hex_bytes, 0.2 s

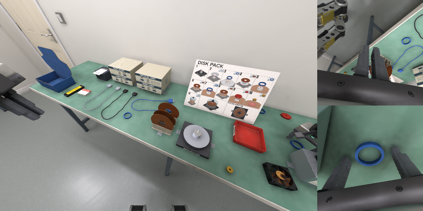R 710 518 234, 24 97 6, -26 0 97, 74. L -345 227 190, 29 96 2, -7 0 100, 6. Base. Head 0 46. Camera 533, 0 72 70, 100 0 0

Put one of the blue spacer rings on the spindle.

800800800800800800AEC800800800800800800ECD800800800800800
